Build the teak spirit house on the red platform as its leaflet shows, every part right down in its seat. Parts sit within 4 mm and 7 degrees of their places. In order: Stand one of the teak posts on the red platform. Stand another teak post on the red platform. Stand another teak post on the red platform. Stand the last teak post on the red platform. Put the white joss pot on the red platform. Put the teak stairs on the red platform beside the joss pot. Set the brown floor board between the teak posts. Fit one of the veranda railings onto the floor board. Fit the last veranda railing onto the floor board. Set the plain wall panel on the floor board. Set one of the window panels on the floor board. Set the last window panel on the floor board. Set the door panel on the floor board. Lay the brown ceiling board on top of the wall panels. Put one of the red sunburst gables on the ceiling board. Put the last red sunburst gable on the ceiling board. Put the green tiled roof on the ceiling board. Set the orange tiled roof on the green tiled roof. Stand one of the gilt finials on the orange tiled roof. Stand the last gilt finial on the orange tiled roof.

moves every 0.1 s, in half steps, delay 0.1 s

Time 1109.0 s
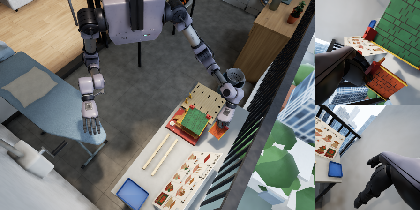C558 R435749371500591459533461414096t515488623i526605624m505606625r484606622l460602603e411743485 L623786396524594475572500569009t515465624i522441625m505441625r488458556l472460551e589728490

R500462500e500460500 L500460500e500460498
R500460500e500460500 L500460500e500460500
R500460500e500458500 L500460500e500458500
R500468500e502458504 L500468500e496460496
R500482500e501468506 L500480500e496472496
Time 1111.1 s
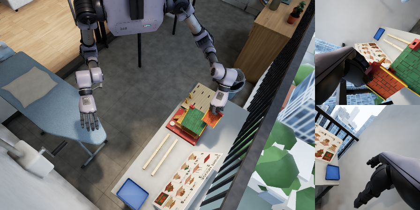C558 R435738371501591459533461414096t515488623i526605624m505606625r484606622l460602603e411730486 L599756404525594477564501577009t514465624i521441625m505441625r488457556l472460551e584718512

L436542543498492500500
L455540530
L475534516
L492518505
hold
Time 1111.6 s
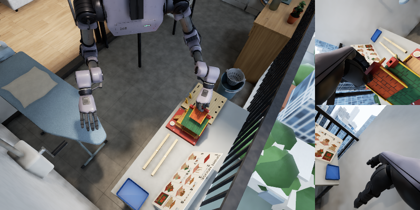C558 R435738371501591459533461414096t515488623i526605624m505606625r484606622l460602603e411730486 L587766412527594478561502580009t514465624i521441625m505441625r488457555l472460551e570724519

hold
hold
L500502500500496502500
L500506500500492502500
L500506500t503481493i499511496m500510495
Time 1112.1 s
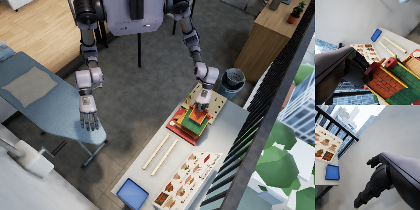C558 R435738371501591459533461414096t515488623i526605624m505606625r484606622l460602603e411730486 L587767412526594478558503581009t514465624i521441625m505441625r488457555l472460551e570724519

L500506500
L502506500
L500506500
L500506500
L500508500
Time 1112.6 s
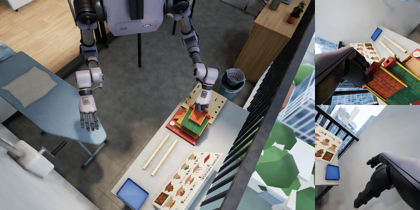C558 R435738371501591459533461414096t515488623i526605624m505606625r484606622l460602603e411730486 L587768413526594478558503582009t515465624i521441625m505441625r488457555l472460551e568725519

L500512500
L500516500
L500518500
L500518500
L500518500
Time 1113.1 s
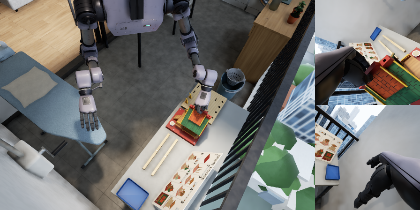C558 R435738371501591459533461414096t515488623i526605624m505606625r484606622l460602603e411730486 L587773413526594478558503582009t515465624i521441625m505441625r488457555l472460551e566726518

L500516500
L500508500
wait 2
Lt501490497i500506498m500505498
Lt500501500i500501500m500501500
Li500499500m500499500
L500502500
Lt500500499i500499500m500499500
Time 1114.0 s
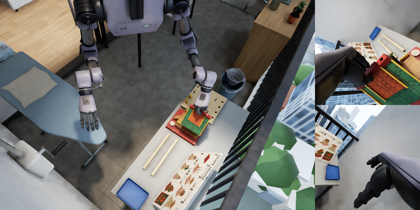C558 R435738371501591459533461414096t515488623i526605624m505606625r484606622l460602603e411730486 L587775413526594478558503582012t515467624i522440626m505440625r488457555l472460551e565726518

Lt500501500i500499500m500499500
Lt500505500i501494500m500495500r500500501
Lt500508500i501492500m500492500r500502505l500502504
Lr500501505l501503505
Lt500504500m500497500r500501505l501502506
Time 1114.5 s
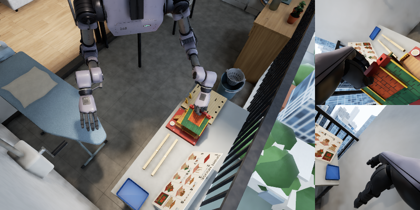C558 R435738371501591459533461414096t515488623i526605624m505606625r484606622l460602603e411730486 L587775413526594478558503582026t514474624i522432626m505432625r488458559l473462554e565726518

Lr500501505l500501505
Lr500501505
L500486500r500501504
L500462500
L500444504500488502500
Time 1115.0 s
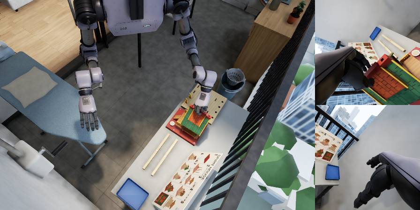C558 R434738371501591459533461414096t515488623i526605624m505606625r484606622l460602603e411730486 L587771413526594478558503582029t514475624i522431626m505432625r489460566l473462559e567725519

L499438510496466504500
L498438524494448505500
L496446542491440507500
L497458558491436507500
L496476568492434505500
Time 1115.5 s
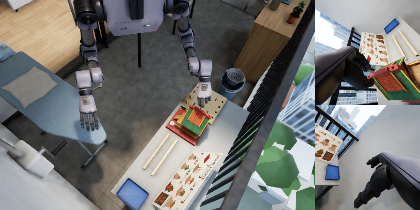C558 R435738371501591459533461414096t515488623i526605624m505606625r484606622l460602603e411730486 L586756421529595486516510598029t514475624i522431626m505432625r489460566l473462559e560724529

L496494572492434505500
L498512572492436505500
L502528570492436505500
L503542564492436505500
L501554556494434505500
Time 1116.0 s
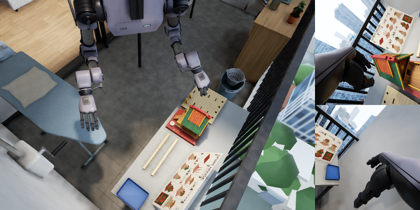C558 R435738371501591459533461414096t515488623i526605624m505606625r484606622l460602603e411730486 L586760440529596495457517589029t514475624i522431626m505432625r489460566l473462559e536722540

L500560550493434507500
L498564546491434507500
L498566544492436505500
L496568542492436505500
L495568538494436505500
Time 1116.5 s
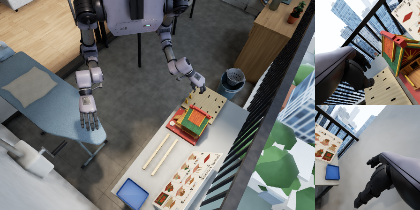C558 R434738371500591459533461414096t515488623i526605624m505606625r484606622l460602603e411730486 L586777453522597503413518546029t514475624i522431626m505432625r489460566l473462559e523723538

L495568534493436507500
L493568534491436507500
L491568533491434507500
L489570531491434507500
L490570527491436507500
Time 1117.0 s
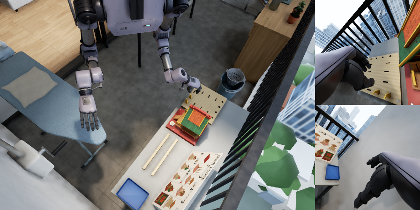C558 R434738371500591459533461414096t515488623i526605624m505606625r484606622l460602603e411730486 L583796462512599506402513487029t514475624i522431626m505432625r489460566l473462559e522727528

L492570527493436507500
L492570523493436507500
L492572519491436507500
L495572516491438507500
L497570510493442507500
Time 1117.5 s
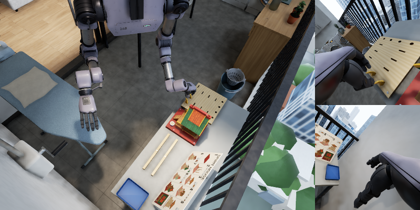C558 R434738371500591459533461414096t515488623i526605624m505606625r484606622l460602603e411730486 L581816468503600502426504433029t514475624i522431626m505432625r489460566l473462559e528732515

L500564504496454506500
L498552502498476504500
R500500500 L498548502500492502500
L500548500500498502500
L500546498
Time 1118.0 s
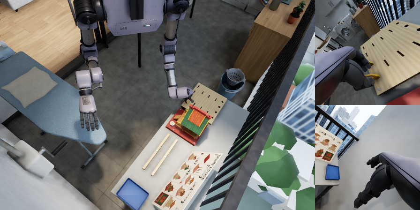C558 R435738371500591459533461414096t515488623i526605624m505606625r484606622l460602603e411730486 L580831469500600501443500418029t514475624i522431626m505432625r489460566l473462559e534734504

L500544500
L500534500
L500514500
hold
hold
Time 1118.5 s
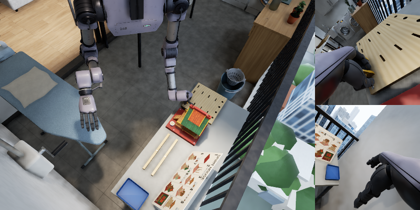C558 R435738371501591459533461414096t515488623i526605624m505606625r484606622l460602603e411730486 L581838469499600500442500418029t514475624i522431626m505432625r489460566l473462559e536734498

L500500500
Lt501497500i500505499m500503500
Lt501496500i499506499m500505500
Li499505500
Lt500497500i500504500m500505500
Lt500497500i500504500m500505500
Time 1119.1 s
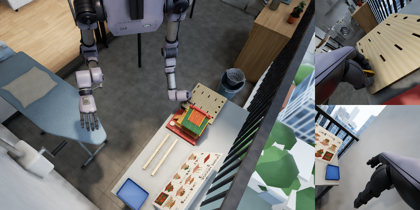C558 R435738371501591459533461414096t515488623i526605624m505606625r484606622l460602603e411730486 L581838469499600500442500418020t515471624i522437625m505437625r489460566l473462559e536734498

Lt500497500i500505500m500505500
Lt500497500m500505500
Lt500496500i500504500m500505500
Li500505500m500505500
Lt500496500i500505500m500505500
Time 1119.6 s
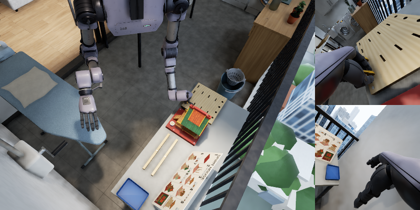C558 R435738371501591459533461414096t515488623i526605624m505606625r484606622l460602603e411730486 L581838469499600500442500418008t515467624i521443625m505444625r489460566l473462559e536734499

Lt500496500i500505500m500501500
Lt500498499i500501499m500501499
Lt501494498i500503499m500503498r500500499l500500499
Lt501490497i500504498m500506497r500500497l500500497
L500490500t501489497i500505498
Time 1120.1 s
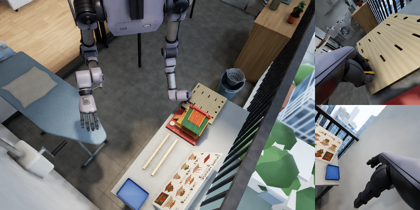C558 R435738371501591459533461414096t515488623i526605624m505606625r484606622l460602603e411730486 L581838469499600500442500418005t515465624i521445626m505446625r489460565l473462559e536734499

L500470500500504500500i499507498m500506498r500500497
L500450500500518500500r500500497l500500498
L500434498500538498500l500500498
L500422498498554498500m500506497r500500497l500500498
L500420498498560500500t501489497r500499497l500499498
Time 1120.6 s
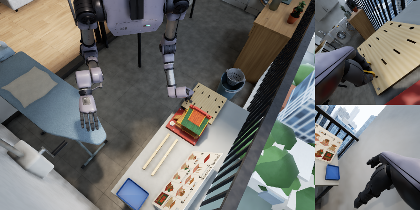C558 R435738371501591459533461414096t515488623i526605624m505606625r484606622l460602603e411730486 L581825469500600500428500431004t515465624i521446626m505447626r489460561l473462555e530732514

L503420494500564498500
L503418490500566498500m500505497r500499497l500499498
L503418488498566500500
L505420484498566500500
L508420481498566498500r500499499l500499499
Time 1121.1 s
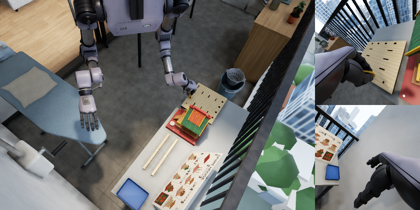C558 R435738371501591459533461414096t515488623i526605624m505606625r484606622l460602603e411730486 L581803466500600500401500483003t515465624i521446626m505447625r488458556l473461552e525725533

L508424477498564498500
L511426471498562498500
L513428463498564500500
L514436455500564500500
L517442447500564498500
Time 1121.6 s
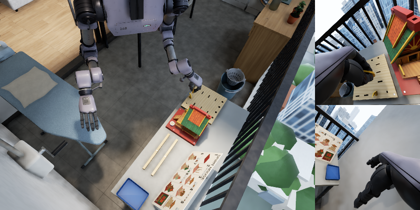C558 R435738371501591459533461414096t515488623i526605624m505606625r484606622l460602603e411730486 L584783458501600499409501542003t515465624i521446626m505447625r488457556l472460551e534719545

L519446441498564500500
L521450438498564500500
L520454435500564500500
L520458433500564500500
L522460432498562500500
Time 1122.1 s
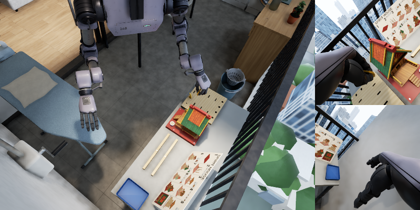C558 R435738371501591459533461414096t515488623i526605624m505606625r484606622l460602603e411730486 L589770442501600498449502586003t515465624i521446626m505447625r488457556l472460551e562716543

L522464430498564500500
L522470428500564500500
L525476424500564500500
L525484422500564500500
L527492422500564500500
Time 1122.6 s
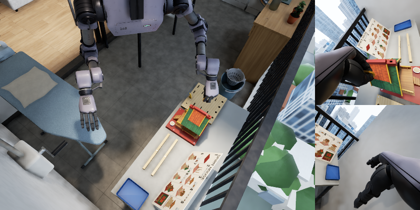C558 R435738371500591459533461414096t515488623i526605624m505606625r484606622l460602603e412730486 L594762423500600498506502600003t515465624i521446626m505447625r488457556l472460551e587712526

L527498424500562500500
L524504428500560500500
L515512439498550500500
L509520461498536500500
L504520482500520500500
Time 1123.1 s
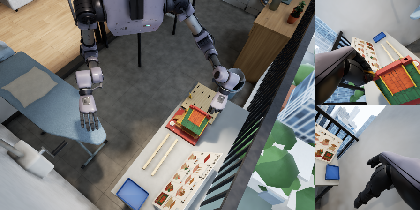C558 R435738371500591459532461414096t515488623i526605624m505606625r484606622l460602603e412730486 L600763404499600497555503583003t515465624i521446626m505447625r488457556l472460551e588717499

hold
hold
hold
L500504498504504500500
L500506496506508501500
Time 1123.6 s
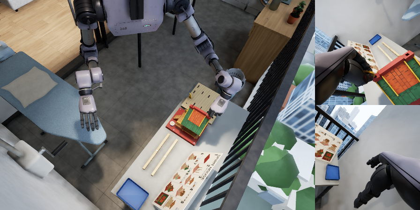C558 R435738371501591459533461414096t515488623i526605624m505606625r484606622l460602603e411730486 L600765403499600498560503580003t515465624i521446626m505447625r488457556l472460551e587718495

L498504496504506500500t500490496i499507496m500504498l500499499
L500504500
L500506502
L500508500
L500508500
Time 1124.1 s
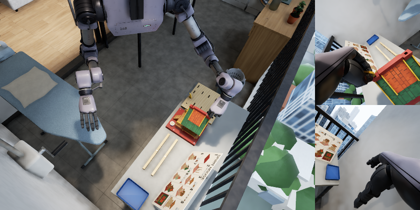C558 R435738371501591459533461414096t515488623i526605624m505606625r484606622l460602603e411730486 L600767403499600500563501578004t515465624i521446625m505446625r488457556l472460550e586719493

L500508500
L500514500
L500518500
L500512500
L500504500500502498500
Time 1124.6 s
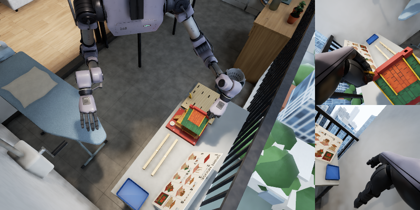C558 R435738371500591459533461414096t515488623i526605624m505606625r484606622l460602603e411730486 L600770403498600500563501578004t515465624i521446625m505446625r488457556l472459550e584719492

hold
hold
Lt501492498i500505499
Lt500497500i500502500m500501500
Lt500501500i500500499m500499500
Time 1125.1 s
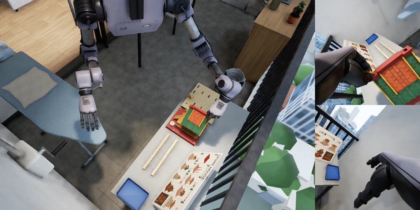C558 R435738371501591459533461414096t515488623i526605624m505606625r484606622l460602603e411730486 L600770403499600500564500577004t515465624i521446625m505446625r488457556l472459550e584720492

Li500499500
Lt500501499i500499499
Li500499500m500499500
Lt500503500i500497500m500497500
Lt500507501i501492501m500491500r500501503l500501502
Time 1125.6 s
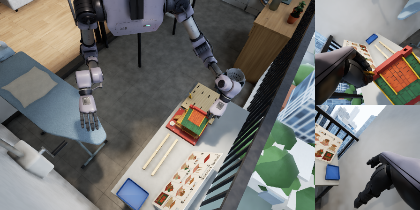C558 R435738371501591459533461414096t515488623i526605624m505606625r484606622l460602603e411730486 L600770403499600500564500577008t515467623i521444625m505445625r488457556l472459550e584720492

Li501492501m500490500r500502506l501502505
Lt500504500m500493500r500502508l501502506
Lt501500500i500497500l501502506
Lt500499500r500500504l500501504
L500496500
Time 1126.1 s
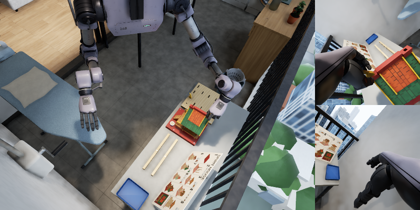C558 R435738371501591459533461414096t515488623i526605624m505606625r484606622l460602603e411730486 L600770403499600500564500577023t515473624i522435626m505435625r489460564l473462557e584720492

L500474500t500499500r500500502l500500501
L500452500l500500501
L502438500
L500438502
L497456508
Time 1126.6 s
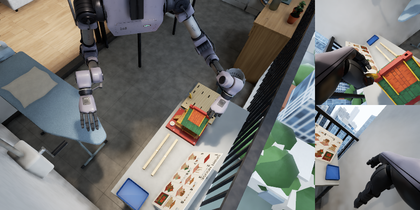C558 R435738371501591459533461414096t515488623i526605624m505606625r484606622l460602603e411730486 L600760403500600500564500577022t515472624i522435625m505435625r489460566l473463559e589716495

L494482520
L488510545500498502500
L484532571
L478548588500498500500
L478556592500498500500
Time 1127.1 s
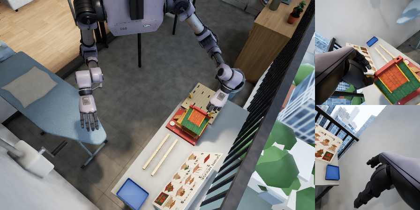C558 R435738371501591459533461414096t515488623i526605624m505606625r484606622l460602603e411730486 L597760414499600500563500578022t515472624i522435625m505435625r489460566l473463559e594710512

L480560591
L482562589500498500500
L485570587
L489572581500498500500
L491576580
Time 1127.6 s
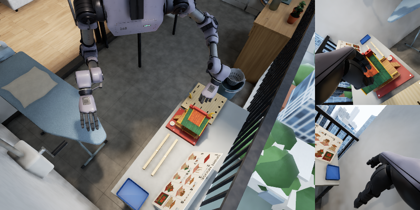C558 R435738371501591459533461414096t515488623i526605624m505606625r484606622l460602603e411730486 L593777438500600500561500579022t515472624i522435625m505435625r489460566l473463559e594702532

L493580580500498500500
L494580576500498500500
L494582576500496500500
L494580574
L493582578
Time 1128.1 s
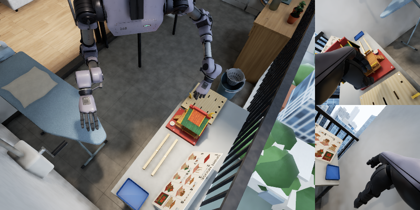C558 R435738371501591459533461414096t515488623i526605624m505606625r484606622l460602603e411730486 L591799459500600500559500581022t515472624i522435625m505435625r489460566l473463559e585705540

L493582578500498500500
L494580574
L492572566500498498500
L495564558502498498500
L497554536
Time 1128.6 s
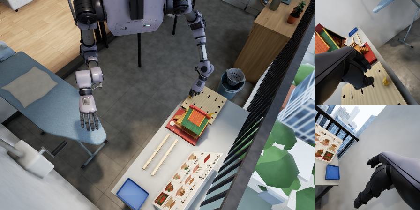C558 R435738371500591459533461414096t515488623i526605624m505606625r484606622l460602603e411730486 L589820479500600500558500582022t515472624i522435625m505435625r489460566l473463559e576711540

L501548514
L500548500500500500500
L500548500
L500546500
L500540500
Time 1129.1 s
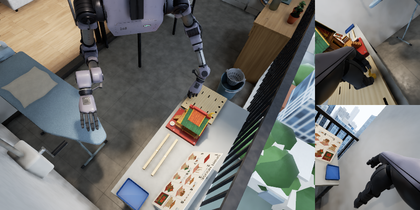C558 R435738371500591459533461414096t515488623i526605624m505606625r484606622l460602603e412730486 L589834482500600500557500582022t515472624i522435625m505435625r489460566l473463559e572719529

L500524498
hold
hold
hold
Lt500497500i500504500m500504500
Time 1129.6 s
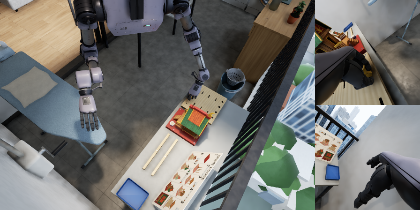C558 R435738371501591459533461414096t515488623i526605624m505606625r484606622l460602603e411730486 L589838482500600500558500582022t515472624i522435625m505435625r489460566l473463559e572721526

Lt500496500i499505500m500505500
Lt500496500i499506500m500505500
Lt500496500i499506500m500506500
Lt500496500i499506500m500505500
Li499506500m500506500
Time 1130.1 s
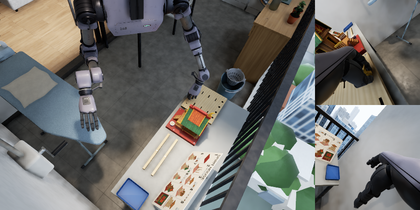C558 R435738371501591459533461414096t515488623i526605624m505606625r484606622l460602603e411730486 L589838482500600500558500582008t515466624i521443626m505443626r489460566l473463559e572721526

Lt500496500i499506499m500506499
Lt500499500i500502499m500501499
Lt501495498i500503498m500502498r500500499l500500499
Lt501490497i500505498m500503498r500500497l500500498
Lt501488496i499507498m500505498l500500497
Lm500505498r500500497
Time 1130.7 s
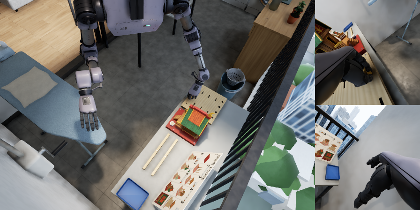C558 R435738371501591459533461414096t515488623i526605624m505606625r484606622l460602603e411730486 L589838482500600500557500582004t515464624i521445625m505445625r489460564l473463558e572721526

L500488500m500506498r500500497l500500498
L502470500l500500498
L500446498r500500497l500500498
L499424488m500505497r500500497l500500498
L494408471498502500500
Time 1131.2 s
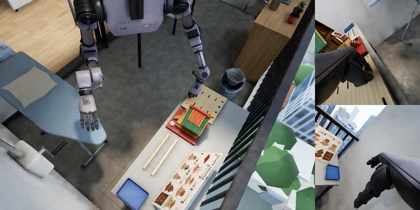C558 R435738371501591459533461414096t515488623i526605624m505606625r484606622l460602603e411730486 L589829481500600500557499582004t515464624i521445626m505445626r489460560l473463555e574714537

L490408455r500499497l500499498
L487410441498502502500
L488414435
L488414431498502500500i499507497r500499499l500499499
L486416429
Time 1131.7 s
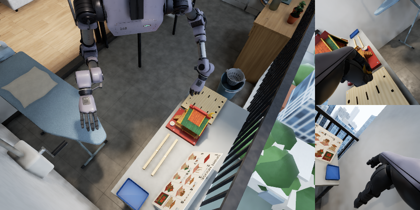C558 R435738371501591459533461414096t515488623i526605624m505606625r484606622l460602603e411730486 L586805467500600499559500581004t515464624i521445626m505445625r488459557l473462552e581704544

L486418429498500502500
L488418429r500499500l500499499
L488416431498502502500
L486416429
L484420428
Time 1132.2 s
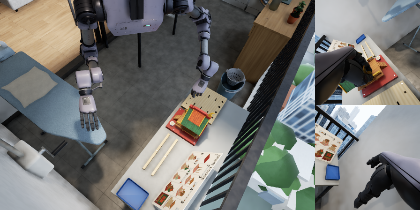C558 R435738371501591459533461414096t515488623i526605624m505606625r484606622l460602603e411730486 L582782448500600498560502580003t515464624i521445626m505445625r488457556l472460551e589701539

L481424422
L477438418
L469454415498500502500
L470474427
L480494452
